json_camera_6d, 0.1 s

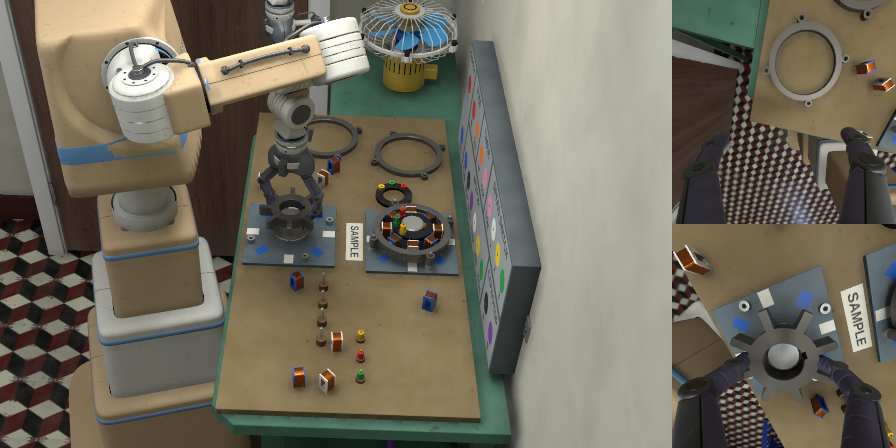R -87 -34 1752, -3 75 66, 91 29 -29, 71, tips 0 -44 146, 0 43 146. L -121 -327 1967, -3 75 66, 26 64 -72, 126, tips 0 75 146, 0 -74 147. Base. Camera 2049, 3 -75 -66
{"right": {"position": [-0.087, -0.034, 1.752], "rotation": [0.411, -0.592, 0.693, 0.911, 0.293, -0.290], "gripper": 0.071, "thumb": [0.000, -0.044, 0.146], "index": [0.000, 0.043, 0.146]}, "left": {"position": [-0.121, -0.327, 1.967], "rotation": [0.966, -0.151, 0.208, 0.256, 0.644, -0.721], "gripper": 0.126, "thumb": [0.000, 0.075, 0.146], "index": [0.000, -0.074, 0.147]}, "base": [0.000, 0.000, 0.000]}

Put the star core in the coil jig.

{"right": {"position": [-0.088, -0.027, 1.757], "rotation": [0.410, -0.593, 0.693, 0.911, 0.293, -0.289], "gripper": 0.056, "thumb": [0.000, 0.005, 0.128], "index": [0.000, -0.024, 0.111]}, "left": {"position": [-0.121, -0.327, 1.967], "rotation": [0.966, -0.151, 0.208, 0.256, 0.645, -0.720], "gripper": 0.126, "thumb": [0.000, 0.075, 0.146], "index": [0.000, -0.074, 0.147]}, "base": [0.000, 0.000, 0.000]}
